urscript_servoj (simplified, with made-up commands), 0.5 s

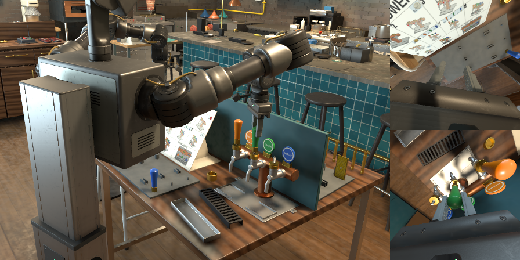R joints 115 34 -119 102 -72 17 17, 534 -283 295, 0 0 -100, 66 75 0, 30. L joints 113 23 -121 78 -74 25 -97, 611 261 312, 0 0 -100, -86 -51 0, 44. Torso joints 806. Base. Camera -696 -880 817, 76 54 -36, 59 -81 2
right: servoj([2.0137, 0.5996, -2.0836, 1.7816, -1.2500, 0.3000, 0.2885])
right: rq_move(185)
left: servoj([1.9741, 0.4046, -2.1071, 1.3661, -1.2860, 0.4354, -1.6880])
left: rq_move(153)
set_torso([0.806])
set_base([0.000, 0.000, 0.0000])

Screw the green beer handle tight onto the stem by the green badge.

right: servoj([2.0019, 0.6012, -2.0639, 1.7767, -1.2677, 0.2970, 1.5167])
right: rq_move(212)
left: servoj([1.9737, 0.4042, -2.1077, 1.3643, -1.2859, 0.4362, -1.6894])
set_base([0.000, 0.000, -0.0001])
